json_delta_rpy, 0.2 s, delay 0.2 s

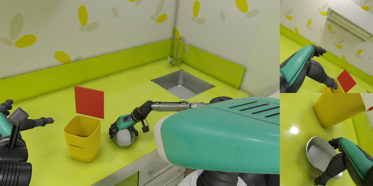R 609 -196 19, 21 -13 -97, 51 86 0, 96, tips 16 -18 120, 21 111 122, 4 110 124, -13 110 120, -27 102 104. L 422 230 458, 61 -73 -31, -79 -58 -21, 96, tips 15 12 123, 21 -106 124, 4 -106 125, -13 -107 122, -28 -104 102. Camera -122 311 826, 66 -54 -53, -61 -79 4

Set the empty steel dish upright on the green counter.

{"right": {"position": {"x": -9.2, "y": -3.5, "z": 26.9}, "rotation": {"roll": 0.1, "pitch": -2.2, "yaw": 0.0}}, "left": {"position": {"x": 0.0, "y": -0.1, "z": 0.0}}}
